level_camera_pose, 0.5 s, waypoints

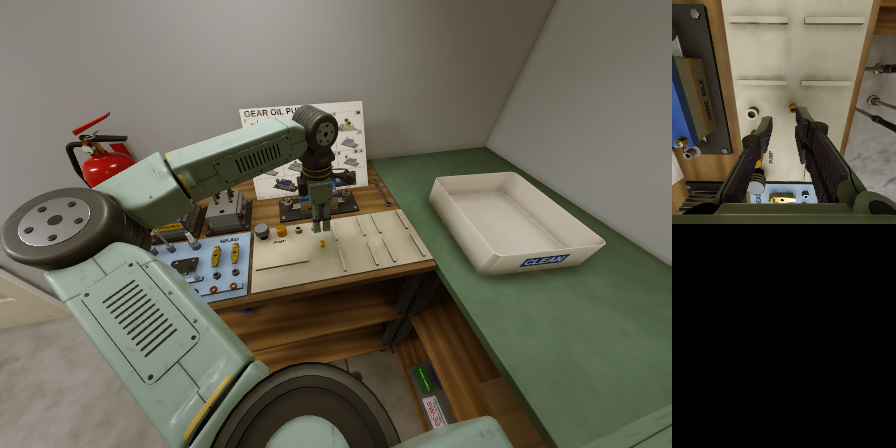R -42 414 434, -1 100 1, 22 1 -98, 29. Camera 512, 0 70 71, 100 0 0
R489604358499600501522501402029

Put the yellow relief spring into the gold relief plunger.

R490610355500600500522500402029
